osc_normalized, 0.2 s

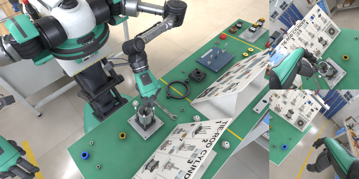R 415 -423 212, -2 0 -100, 100 8 -2, 66, tips 14 6 124, 24 87 125, 6 87 125, -10 40 66, -22 39 60. L 491 5 180, 1 -1 -100, -97 25 -1, 7, tips 15 -34 124, 23 -56 126, 6 -56 125, -10 -43 56, -22 -41 51. Base. Camera 756 -223 733, -50 34 -80, 65 76 -8

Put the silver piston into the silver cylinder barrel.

[0.001, 0.022, -0.025, 0.000, -0.001, 0.042, -0.36, 0.003, 0.009, 0.000, 0.000, -0.008, 0.000, 0.000, -0.006, 0.000, 0.000, 0.000, 0.000, 0.000, 0.000, 0.000, 0.000, 0.000, 0.000, 0.000, 0.000, 0.000, 1.00, 0.000, 0.012, 0.006, 0.003, -0.009, 0.002, 0.002, -0.009, 0.004, 0.000, 0.000, 0.000, 0.000, 0.000, 0.000, 0.000, 0.000, 0.000]
